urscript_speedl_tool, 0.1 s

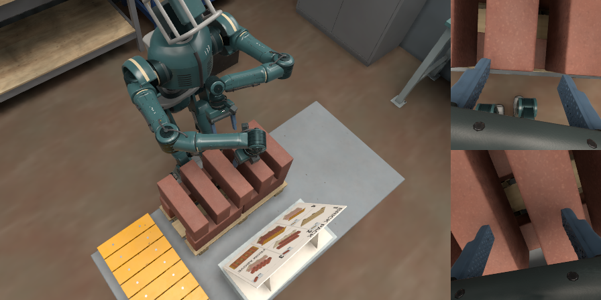R 122 1202 660, -10 98 18, 86 0 50, 78. L 45 1199 789, 22 90 -37, -86 0 -50, 78. Base. Camera 1536, 3 86 50, 100 -4 0

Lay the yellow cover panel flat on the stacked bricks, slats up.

speedl(in_tool([0.000, 0.000, 0.000, 0.00, 0.00, 0.00]), a=5) # right
rq_move(74) # right
speedl(in_tool([0.000, 0.000, 0.000, 0.00, 0.00, 0.00]), a=5) # left
rq_move(74) # left
set_base([-0.160, -0.156, -0.38])
